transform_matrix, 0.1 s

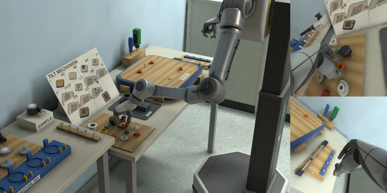R 424 -432 171, 0 0 -100, 100 1 0, 7, tips 17 34 123, 18 68 124, 7 47 80, -11 43 71. L 489 544 18, 0 0 -100, -76 -65 0, 12, tips 15 -31 134, 17 -70 135, 7 -47 79, -11 -43 70. Base. Camera -458 1999 1116, 43 -77 -48, -87 -49 0
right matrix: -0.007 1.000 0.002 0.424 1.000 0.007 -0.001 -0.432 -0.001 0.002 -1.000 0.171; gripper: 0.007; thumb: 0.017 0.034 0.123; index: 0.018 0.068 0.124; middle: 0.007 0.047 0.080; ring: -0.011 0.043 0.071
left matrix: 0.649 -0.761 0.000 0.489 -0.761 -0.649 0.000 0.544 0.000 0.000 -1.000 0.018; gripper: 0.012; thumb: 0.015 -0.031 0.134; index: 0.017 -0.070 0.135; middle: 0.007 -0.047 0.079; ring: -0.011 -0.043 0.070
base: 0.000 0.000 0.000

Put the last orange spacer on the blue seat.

right thumb: 0.017 0.034 0.122; index: 0.018 0.067 0.124; middle: 0.007 0.047 0.079; ring: -0.011 0.044 0.071
left matrix: 0.649 -0.761 0.000 0.489 -0.761 -0.649 0.000 0.544 0.000 0.000 -1.000 0.021; gripper: 0.000; thumb: 0.015 -0.039 0.132; index: 0.017 -0.062 0.133; middle: 0.007 -0.047 0.075; ring: -0.011 -0.043 0.067
